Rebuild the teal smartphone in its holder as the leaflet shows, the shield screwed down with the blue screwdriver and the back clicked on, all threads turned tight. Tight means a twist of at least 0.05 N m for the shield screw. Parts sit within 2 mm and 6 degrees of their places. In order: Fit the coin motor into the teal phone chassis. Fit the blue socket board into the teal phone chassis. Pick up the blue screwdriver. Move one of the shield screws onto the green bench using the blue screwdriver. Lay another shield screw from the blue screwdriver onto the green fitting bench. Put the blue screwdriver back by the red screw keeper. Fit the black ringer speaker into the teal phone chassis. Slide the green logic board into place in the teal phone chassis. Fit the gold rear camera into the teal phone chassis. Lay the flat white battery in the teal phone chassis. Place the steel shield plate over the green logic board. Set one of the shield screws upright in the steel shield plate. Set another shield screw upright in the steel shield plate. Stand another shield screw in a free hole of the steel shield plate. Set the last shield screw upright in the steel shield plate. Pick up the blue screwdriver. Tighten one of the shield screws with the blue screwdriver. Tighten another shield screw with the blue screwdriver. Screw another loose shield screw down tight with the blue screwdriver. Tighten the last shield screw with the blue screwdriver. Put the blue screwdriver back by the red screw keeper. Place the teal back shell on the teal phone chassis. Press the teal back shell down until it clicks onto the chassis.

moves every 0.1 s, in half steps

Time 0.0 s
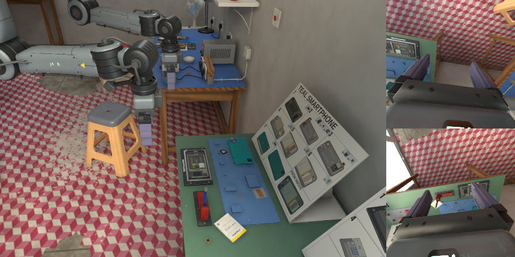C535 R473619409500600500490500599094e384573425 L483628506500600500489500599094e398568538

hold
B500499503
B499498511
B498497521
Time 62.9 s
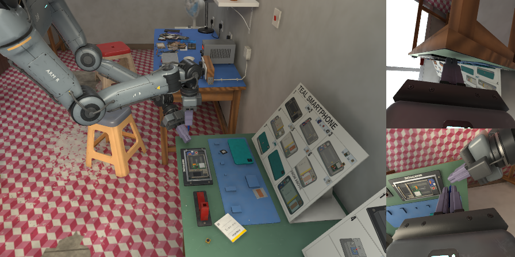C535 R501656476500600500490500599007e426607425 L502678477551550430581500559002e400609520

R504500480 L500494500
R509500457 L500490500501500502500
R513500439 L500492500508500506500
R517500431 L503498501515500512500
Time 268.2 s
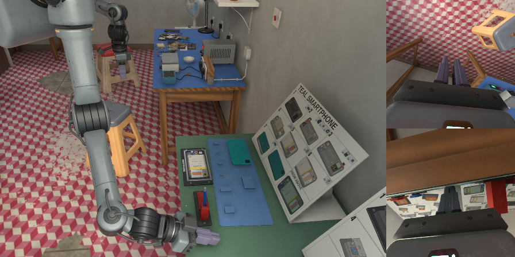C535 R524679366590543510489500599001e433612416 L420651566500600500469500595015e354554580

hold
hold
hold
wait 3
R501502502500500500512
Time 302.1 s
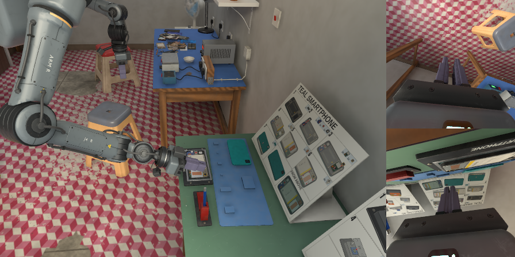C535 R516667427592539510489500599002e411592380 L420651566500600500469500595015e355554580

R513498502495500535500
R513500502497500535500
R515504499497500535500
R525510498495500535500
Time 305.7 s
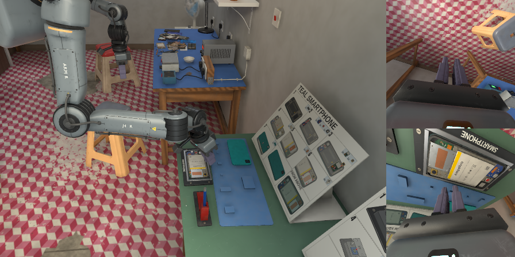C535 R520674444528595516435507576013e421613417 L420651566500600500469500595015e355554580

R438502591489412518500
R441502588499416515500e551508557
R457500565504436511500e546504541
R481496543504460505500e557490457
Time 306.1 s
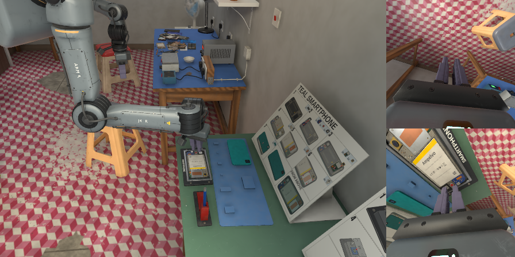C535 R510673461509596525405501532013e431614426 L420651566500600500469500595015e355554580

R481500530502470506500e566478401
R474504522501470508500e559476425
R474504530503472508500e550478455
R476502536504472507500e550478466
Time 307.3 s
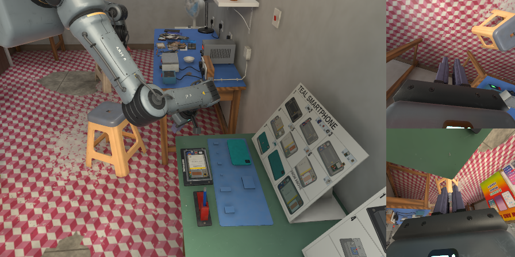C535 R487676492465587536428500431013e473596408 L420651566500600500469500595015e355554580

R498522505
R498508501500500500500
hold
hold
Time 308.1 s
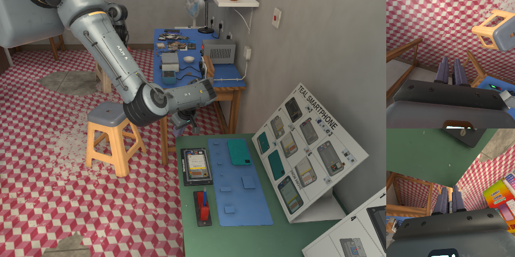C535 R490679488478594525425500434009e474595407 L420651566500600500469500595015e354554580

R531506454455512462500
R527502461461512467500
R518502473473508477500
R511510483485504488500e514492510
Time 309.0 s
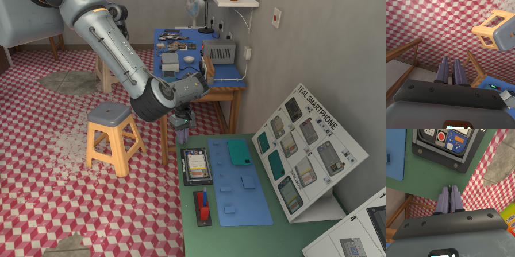C535 R496682480500600500420500440009e478593410 L420651566500600500469500595015e355554580

R498508501
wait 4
R498502501500500500497
hold
hold
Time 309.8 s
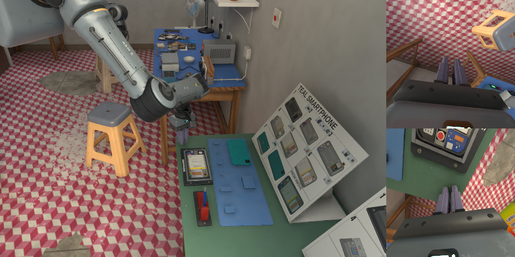C535 R495682480500600500420500440008e478593410 L420651566500600500469500595015e355554580

hold
R500502500
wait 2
R498492501
R497482503
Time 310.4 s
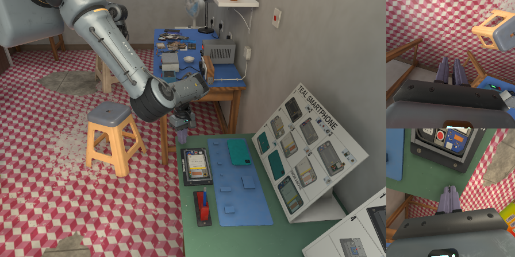C535 R495682480500600500420500440003e478593410 L420651566500600500469500595015e355554580

R494482508
R492488513e511496507
R492494509
hold
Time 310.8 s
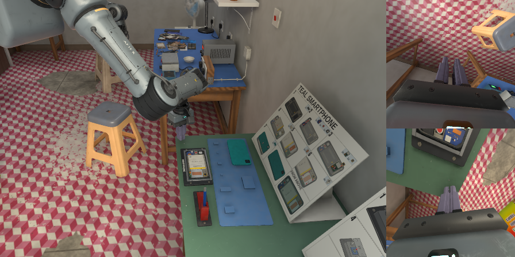C535 R494679482500600500420500440003e480592411 L420651566500600500469500595015e355554580

hold
hold
hold
R506506494500500500507
R509512489
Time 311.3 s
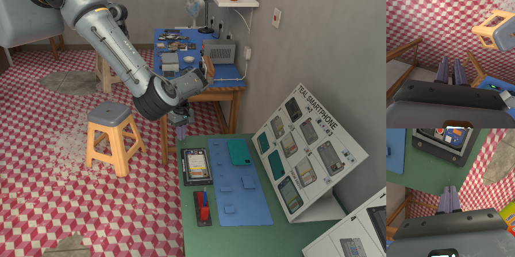C535 R494679481500600500420500440003e480592411 L420651566500600500469500595015e355554580

R507514489
R504512494
R501508497
hold
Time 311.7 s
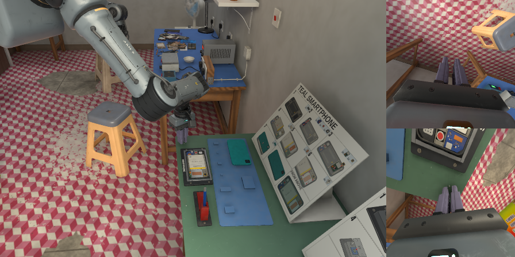C535 R495682480500600500420500440009e479592410 L420651566500600500469500595015e355554580

hold
hold
R500502500
R502504499
hold
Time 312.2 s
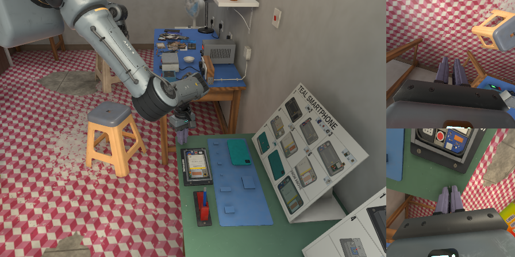C535 R495682480500600500420500440009e479592410 L420651566500600500469500595015e355554580

hold
hold
hold
R500500500500500500497
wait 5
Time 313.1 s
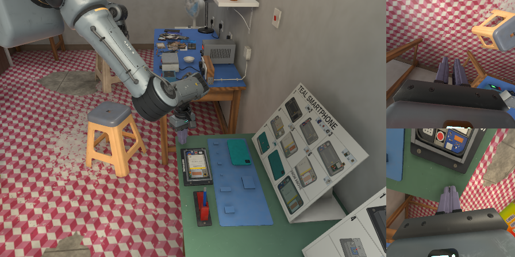C535 R495682479500600500420500440002e479592410 L420651566500600500469500595015e355554580

R499490503
R498482505
R497482510
R493486511e508494506
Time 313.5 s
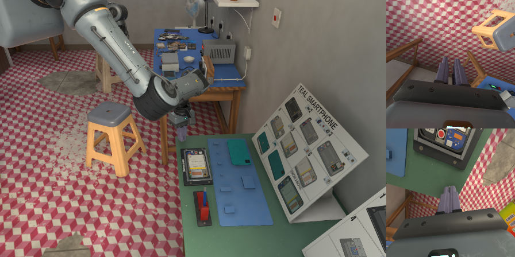C535 R495679481500600500420500440002e480592410 L420651566500600500469500595015e355554580

R492492509e508494504
hold
hold
hold
Re483514500
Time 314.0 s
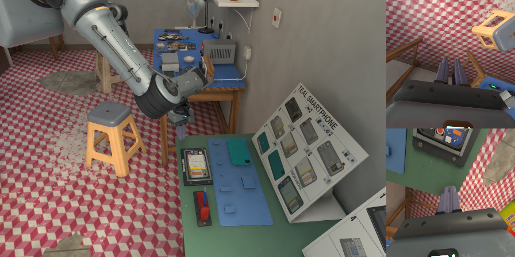C535 R494678482500600500420500440002e481591411 L420651566500600500469500595015e355554580

Re466530501
Re459534503
Re456534507
Re456532509
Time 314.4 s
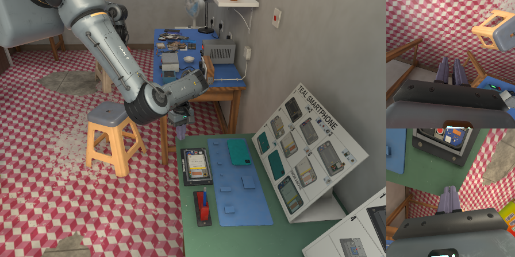C535 R494678482500600500420500440002e472598412 L420651566500600500469500595015e355554580

R500502500
Re488508502
hold
hold
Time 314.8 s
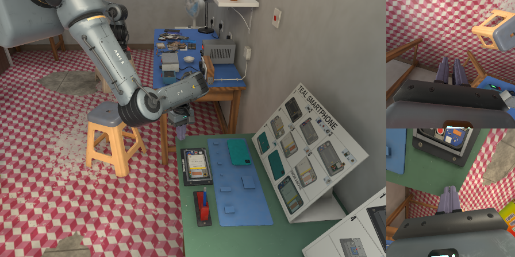C535 R494679482500600500420500440002e469601413 L420651566500600500469500595015e355554580

hold
R504484492500502500500e515488488
R507470485501510497500e535468473
R512478468504540492500e531460449
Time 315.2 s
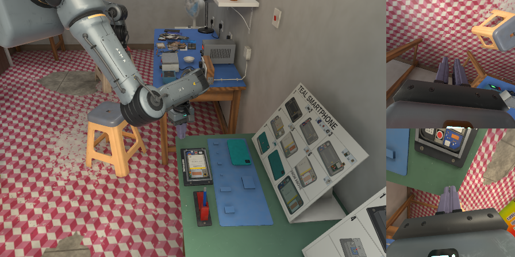C535 R495675480501600500418501443002e472597410 L420651566500600500469500595015e354554580

R516492454506568487500e499472435
R516498442508580487500e470486430
R520500436510584486500e455492429
R524500435514584485500
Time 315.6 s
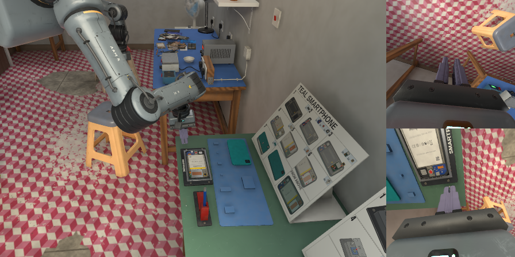C535 R499674468512599502401512497002e468593395 L420651566500600500469500595015e354554580

R523500437516584486500
R522498435518584485500
R524498435520582485500
R524500435525580485500
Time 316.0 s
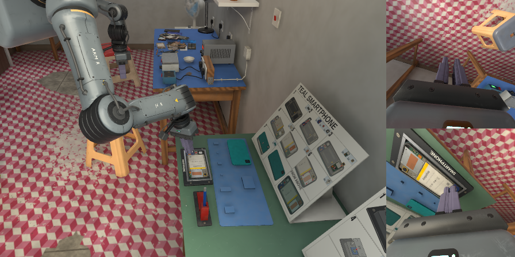C535 R504674454525597504421518559002e453590381 L420651566500600500469500595015e354554580

R523500437527580487500
R521498438529578486500
R520498442529572486500
R517500452521556488500
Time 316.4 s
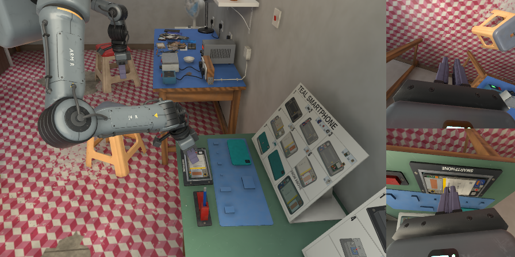C535 R508674439538592505471506595002e435588374 L420651566500600500469500595015e354554580

R512500468516540492500
R507500485509522495500
hold
hold
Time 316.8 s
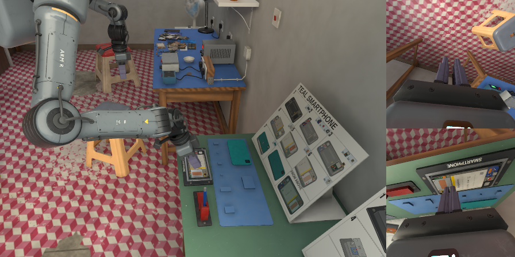C535 R510674435542590504490500600002e429589374 L420651566500600500469500595015e354554580

hold
R498500501
R498494501501498491500
R497486503504500475500e468486488
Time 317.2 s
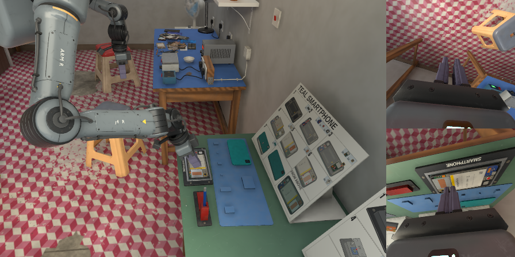C535 R510672435547588505489500599002e429587373 L420651566500600500469500595015e354554580

R492480501505500465500e440494497
R487478500504500456500e433502508
R490476497505500452500
R494482496505500454500
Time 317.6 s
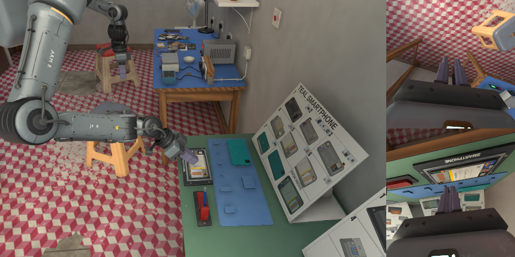C535 R508668435573568509489499599002e416587373 L420651566500600500469500595015e355554580

R495490498504500456500
R496496499503502461500
R496500499502502463500
R498502501503500465500
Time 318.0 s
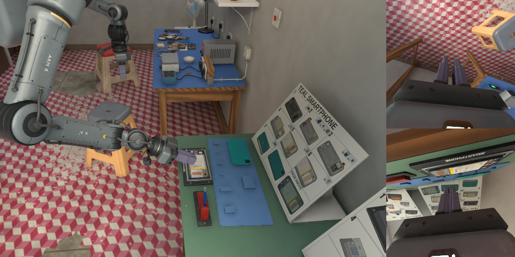C535 R507667435589544509490500599002e409591380 L420651566500600500469500595015e355554580

R496504499505500465500
R496504499505500466500
R494502502503500472500
R498500501501500485500
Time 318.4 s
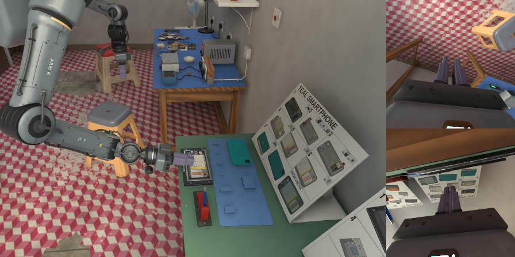C535 R506668435597522510489500599002e406597388 L420651566500600500469500595015e355554580

R500504500
R502512499
R500520500
R500524500
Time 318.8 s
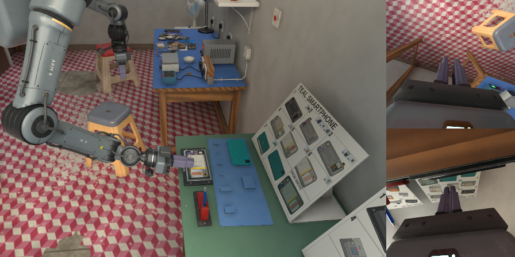C535 R506671435597522510489500599002e407599390 L420651566500600500469500595015e355554580

R500522500
R500514500
R500508500
R500504500
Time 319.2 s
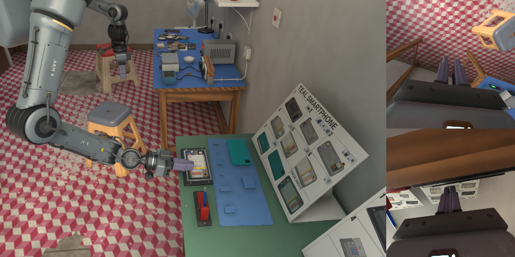C535 R506674435597522510489500599002e407600392 L420651566500600500469500595015e355554580

hold
hold
R500504500
R502508499
hold
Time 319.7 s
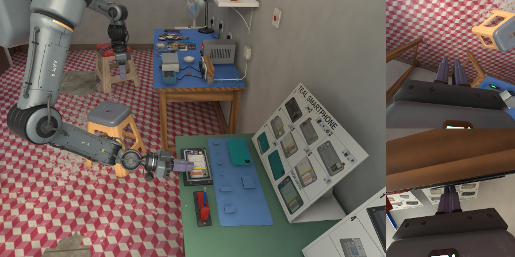C535 R507675435597522510489500599002e407601393 L420651566500600500469500595015e355554580

hold
hold
R498502501
hold
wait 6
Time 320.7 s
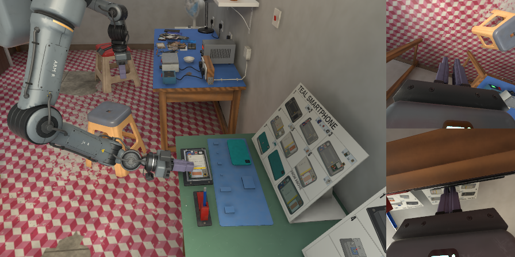C535 R506675435597522510489500599002e407601393 L420651566500600500469500595015e355554580

R500502500
hold
hold
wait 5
R499500498
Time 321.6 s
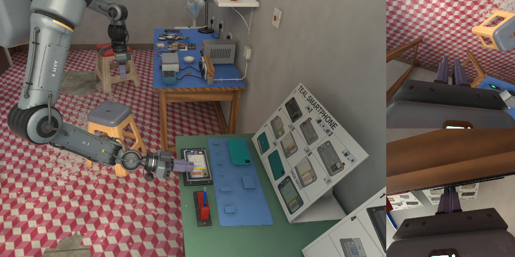C535 R506675435597522510489500599002e407601394 L420651566500600500469500595015e355554580

R497498499
hold
R496498499
R496496499
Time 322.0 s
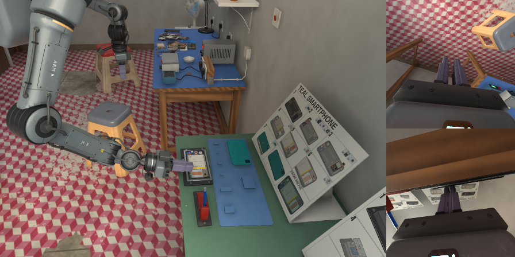C535 R506675435597522510489500599002e407601393 L420651566500600500469500595015e355554580

hold
hold
hold
R500482500
R500464500
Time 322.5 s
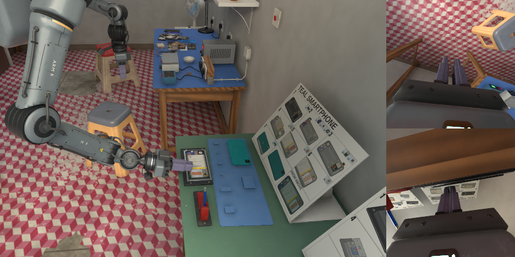C535 R505673435597522510490500599002e406600392 L420651566500600500469500595015e355554580

R504466499499500509500
R508476499498500518500
R511486501498500524500
R511494502498500530500e522474459
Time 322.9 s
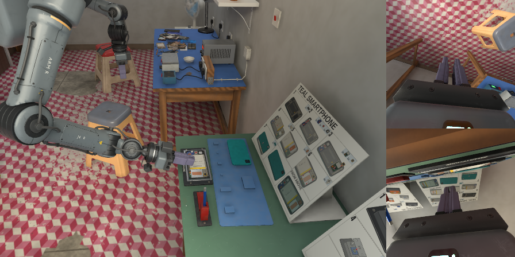C535 R507667435594533510490500599002e406595384 L420651566500600500469500595015e355554580

R511496502497500535500e527476461
R513496502497500535500
R513500500496498533500
R515504501495498534500
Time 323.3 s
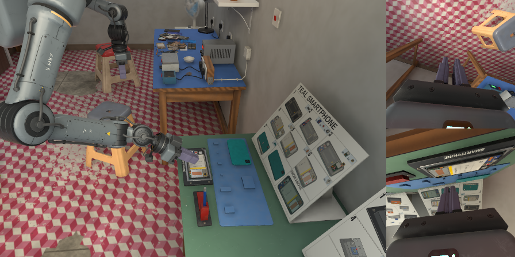C535 R510667435582557509489499599002e413590377 L420651566500600500469500595015e355554580

R527512499495500535500
R539518497497500535500
R547524495497500535500
R546530493495500535500
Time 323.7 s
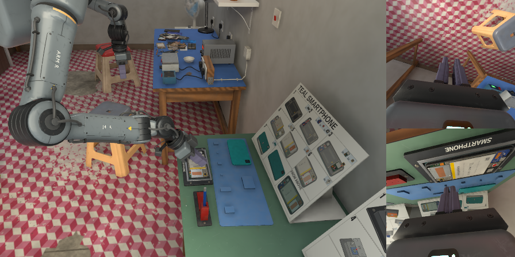C535 R517671434564576507489500599002e424588374 L420651566500600500469500595015e354554580

R539526495496500531500
R528520497498500524500
R514512497
R502504499499498504500
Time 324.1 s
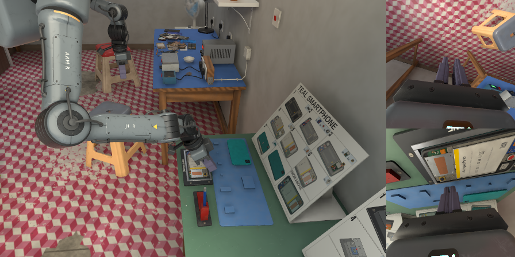C535 R524675433550586505490500599002e432592378 L420651566500600500469500595015e355554580

R497502499
hold
hold
hold
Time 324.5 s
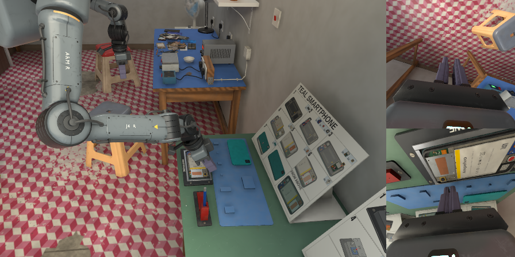C535 R524675433550587505489500599002e432592378 L420651566500600500469500595015e355554580

R482490504502500487500
R463478509504500473500
R448472507505500466500
R449468507504500463500
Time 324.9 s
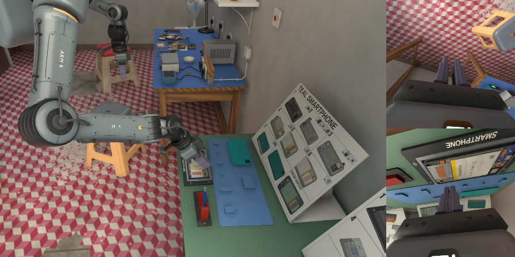C535 R517671434563577508489499599002e426588373 L420651566500600500469500595015e355554580

R457472504503502461500
R465482502503502461500
R477492500503500461500
R485498501503500461500
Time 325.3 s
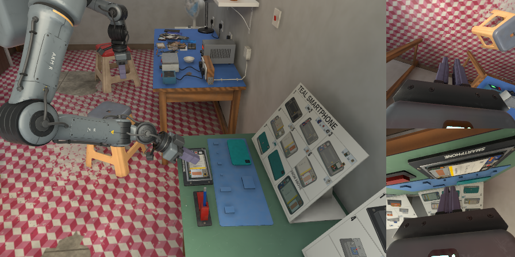C535 R510667435582556509489500599002e414589376 L420651566500600500469500595015e355554580

R489500499504500463500
R489504499504500463500
R489504499504500463500
R489502499504500467500
